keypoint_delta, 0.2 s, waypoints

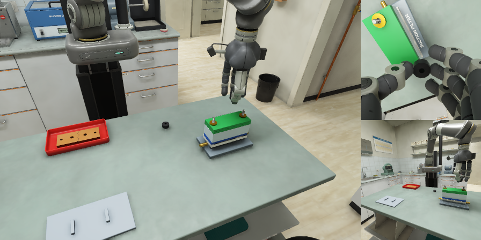R 182 370 640, -1 100 1, 10 -1 99, 23, tips 0 -23 176, 30 20 177, 0 23 179, -30 19 178. Base. Camera 545, 1 60 80, 100 -2 0

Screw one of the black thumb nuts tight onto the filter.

R523501480510500514495501483t500504499i500499500m500495499r500499500 B500500500
